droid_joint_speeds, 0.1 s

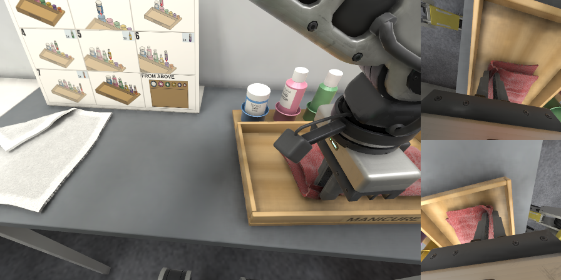R joints 105 91 -91 125 -76 98 -61, 304 -351 39, -1 13 -99, -99 -11 0, 11. L joints 130 -13 -108 96 -51 57 10, 281 -156 39, 2 -13 -99, 99 11 0, 11. Torso joints 228. Base. Head 6 47. Camera 120 8 301, 68 7 -73, 10 -99 0

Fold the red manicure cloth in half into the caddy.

[0.02, 0.04, 0.04, 0.03, 0.03, 0.05, 0.00, 0.81, 0.03, 0.02, 0.03, 0.01, 0.02, 0.02, 0.01, 0.81, 0.000, 0.000, 0.000, 0.00, 0.00, 0.00]
